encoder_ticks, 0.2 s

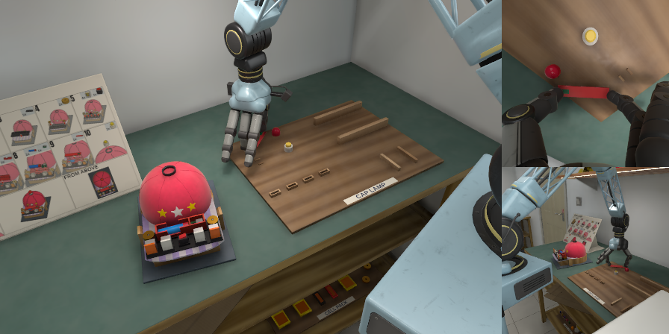R joints 15 44 5 104 -8 32 -117, 707 -123 35, 0 -1 -100, -39 92 -1, 80, tips 0 -53 176, 30 122 159, 0 51 178, -30 124 157. Torso joints 553. Camera 77 481 656, 56 -52 -64, -71 -70 -6
2215,2551,2109,3233,1960,2410,718,80,0,-53,176,30,122,159,0,51,178,-30,124,157,553

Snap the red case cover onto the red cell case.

2215,2553,2109,3233,1960,2410,717,79,0,-51,177,30,125,156,0,50,178,-30,124,157,552
